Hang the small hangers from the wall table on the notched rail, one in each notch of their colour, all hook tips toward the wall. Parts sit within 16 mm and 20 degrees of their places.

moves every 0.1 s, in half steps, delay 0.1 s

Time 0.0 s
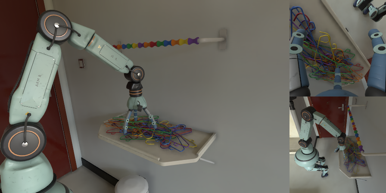C516 R486590449501600500405501530142t500418647i571541647m429541647e423480411

hold
B500500495
B500500482
B500500466
B500500451
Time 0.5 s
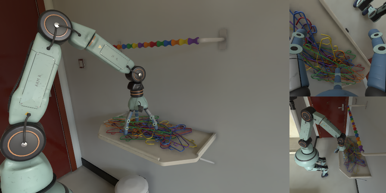C516 R488590446501600500406501534142t500418647i571541647m429541647e423480411

B500500440
B500500434
B500500433
B500500439
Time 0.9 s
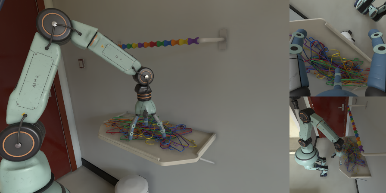C516 R497590428501600500414500551142t500418647i571541647m429541647e427480406

B500500448
B500500460
B500500477
hold
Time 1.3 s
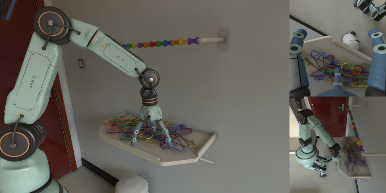C516 R501590413501600500422500563142t500418647i571541647m429541647e429480401

hold
hold
hold
hold
hold
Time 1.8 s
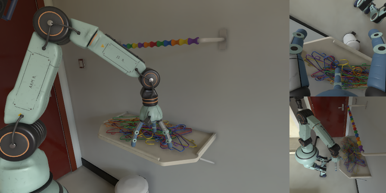C516 R501590413501600500422501563142t500418647i571541647m429541647e429480401

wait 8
R502502514500510500500t500509500i492495500m508495500
R506504529500520502500t500512500i490494500m510494500
R510506548500532502500t500511500i490495500m509495500
R514506564500544502500t500508499i491495499m509495499
